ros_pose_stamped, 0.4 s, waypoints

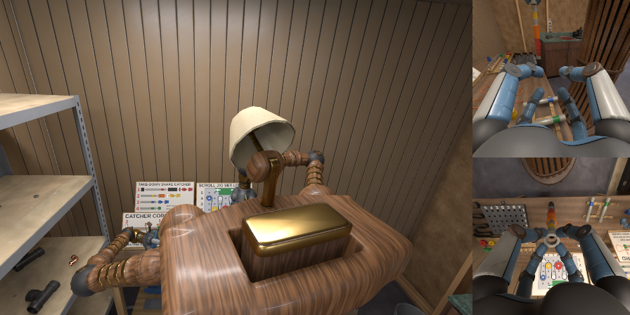R 408 -82 399, 0 0 -100, 87 49 0, 31, tips 0 -24 179, 26 1 179, 0 26 179, -25 1 179. L 515 256 200, -51 -86 -3, -62 34 71, 51, tips 0 35 179, 35 0 179, 0 -35 179, -35 0 178. Base. Camera -453 298 1127, 86 -33 -39, -33 -94 5
right_pose: {position: {x: 0.4076, y: -0.0817, z: 0.3990}, orientation: {x: -0.503, y: -0.864, z: 0.000, w: 0.000}}
right_gripper: {position: 0.0306}
right_thumb: {thumb_x: 0.0000, thumb_y: -0.0243, thumb_z: 0.1790}
right_index: {index_x: 0.0256, index_y: 0.0006, index_z: 0.1792}
right_middle: {middle_x: 0.0000, middle_y: 0.0259, middle_z: 0.1790}
right_ring: {ring_x: -0.0252, ring_y: 0.0009, ring_z: 0.1787}
left_pose: {position: {x: 0.5149, y: 0.2563, z: 0.2001}, orientation: {x: 0.568, y: -0.440, z: 0.089, w: 0.690}}
left_gripper: {position: 0.0509}
left_thumb: {thumb_x: 0.0000, thumb_y: 0.0353, thumb_z: 0.1792}
left_index: {index_x: 0.0347, index_y: 0.0002, index_z: 0.1790}
left_middle: {middle_x: 0.0003, middle_y: -0.0352, middle_z: 0.1786}
left_ring: {ring_x: -0.0348, ring_y: -0.0002, ring_z: 0.1785}
base: {forward: 0.0000, left: 0.0000, turn_left: 0.000}

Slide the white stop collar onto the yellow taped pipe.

right_pose: {position: {x: 0.4054, y: -0.0810, z: 0.3899}, orientation: {x: -0.503, y: -0.864, z: -0.001, w: 0.001}}
right_gripper: {position: 0.0162}
right_thumb: {thumb_x: -0.0010, thumb_y: -0.0176, thumb_z: 0.1760}
right_index: {index_x: 0.0176, index_y: 0.0012, index_z: 0.1759}
right_middle: {middle_x: 0.0001, middle_y: 0.0168, middle_z: 0.1749}
right_ring: {ring_x: -0.0195, ring_y: 0.0010, ring_z: 0.1761}
left_pose: {position: {x: 0.5150, y: 0.2563, z: 0.2001}, orientation: {x: 0.568, y: -0.440, z: 0.089, w: 0.690}}
left_gripper: {position: 0.0512}
left_thumb: {thumb_x: 0.0000, thumb_y: 0.0350, thumb_z: 0.1791}
left_index: {index_x: 0.0352, index_y: 0.0005, index_z: 0.1790}
left_middle: {middle_x: 0.0002, middle_y: -0.0357, middle_z: 0.1785}
left_ring: {ring_x: -0.0352, ring_y: 0.0000, ring_z: 0.1785}
base: {forward: 0.0000, left: -0.0002, turn_left: 0.000}
